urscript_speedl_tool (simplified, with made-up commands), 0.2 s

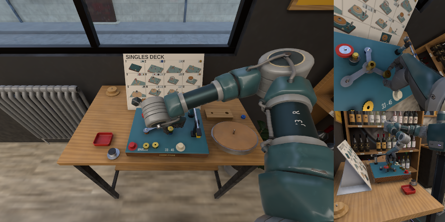R 16 462 347, -1 100 -1, 60 1 80, 18, tips 15 24 124, 15 69 126, 7 45 63, -10 42 56, -22 42 51. Base. Camera 1345, 0 71 70, 100 0 0

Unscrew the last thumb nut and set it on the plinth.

speedl(in_tool([-0.001, -0.001, -0.002, -0.02, -0.01, 2.07]), a=5)
rq_move(206)
set_thumb([0.000, 0.000, 0.000])
set_index([0.000, 0.005, 0.000])
set_middle([0.000, -0.001, 0.027])
set_ring([0.002, -0.010, 0.024])
set_little([-0.002, -0.006, 0.013])
set_base([0.000, 0.000, 0.00])
